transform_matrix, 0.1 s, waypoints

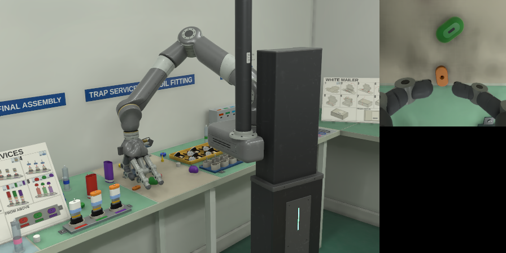R 344 390 836, -6 -1 -100, -97 -24 6, 26, tips 0 -26 158, 30 124 157, 0 23 160, -30 125 157. Base. Camera -1099 910 1434, 86 -46 -24, -48 -88 -3
matrix: 0.240 -0.969 -0.059 0.344 -0.971 -0.239 -0.014 0.390 -0.001 0.061 -0.998 0.836; gripper: 0.026; thumb: 0.000 -0.026 0.158; index: 0.030 0.124 0.157; middle: 0.000 0.023 0.160; ring: -0.030 0.125 0.157
base: 0.000 0.000 0.000

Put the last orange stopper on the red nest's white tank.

matrix: 0.240 -0.969 -0.058 0.343 -0.971 -0.239 -0.015 0.390 0.000 0.060 -0.998 0.828; gripper: 0.025; thumb: 0.000 -0.027 0.157; index: 0.030 0.125 0.157
base: 0.000 0.000 0.001
